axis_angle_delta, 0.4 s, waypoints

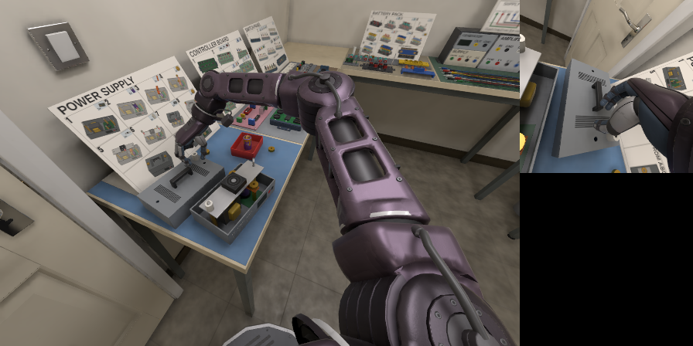R 574 -101 110, -1 0 -100, 8 100 0, 26, tips 12 20 105, 20 58 105, 6 59 106, -8 34 55, -18 33 49. Base. Head -31 46. Camera 121 -44 482, 60 -36 -72, -51 -86 0

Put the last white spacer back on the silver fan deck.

position: 5.8 -0.7 -0.9; rotation: -0.04 -0.06 -1.00 5.2; thumb: 0.0 0.0 0.0; index: 0.0 0.0 0.0; middle: 0.0 0.0 0.0; ring: 0.0 -0.1 0.1; little: 0.0 0.0 0.1
base: 0.0 0.0 0.0
